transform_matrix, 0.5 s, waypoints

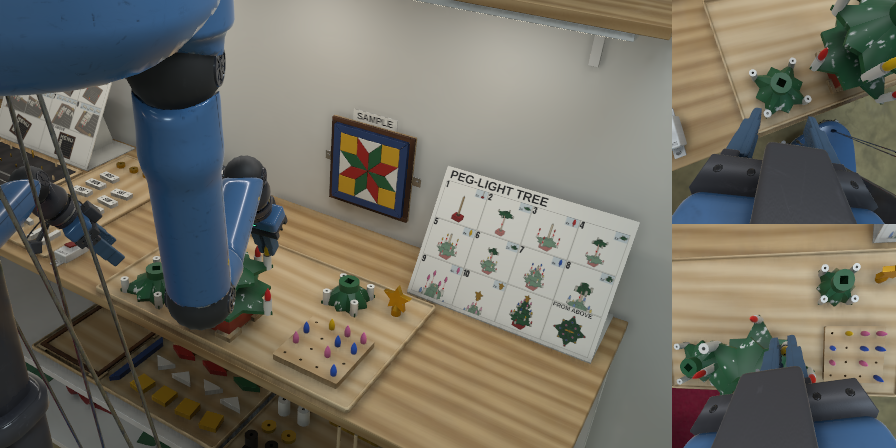R 512 -116 175, 41 0 -91, -1 -100 0, 12. L 408 196 140, 45 -38 -81, -64 -77 0, 62. Base. Camera -604 -678 989, 80 30 -52, 37 -93 4
right matrix: 0.912 -0.006 0.410 0.512 -0.007 -1.000 0.000 -0.116 0.410 -0.003 -0.912 0.175; gripper: 0.012
left matrix: 0.619 -0.641 0.453 0.408 -0.516 -0.767 -0.381 0.196 0.592 0.002 -0.806 0.140; gripper: 0.062
base: 0.000 0.000 0.000

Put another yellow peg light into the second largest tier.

right matrix: 0.912 -0.006 0.410 0.512 -0.007 -1.000 0.001 -0.117 0.410 -0.004 -0.912 0.175; gripper: 0.025
